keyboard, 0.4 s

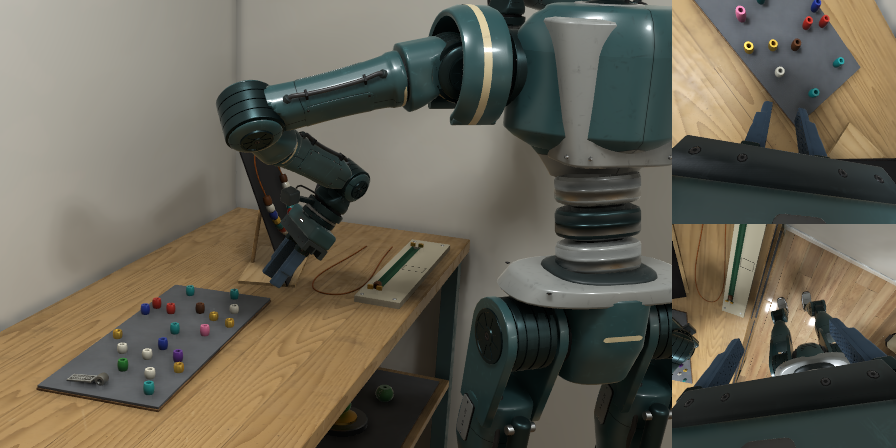R 299 240 1621, 0 100 0, 97 0 24, 110. L -88 534 1489, -58 80 -13, -38 -13 92, 31. Base. Camera 601, 1 28 96, 100 -4 0

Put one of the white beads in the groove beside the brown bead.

L> a47 f9 s28 k11 e10 j13
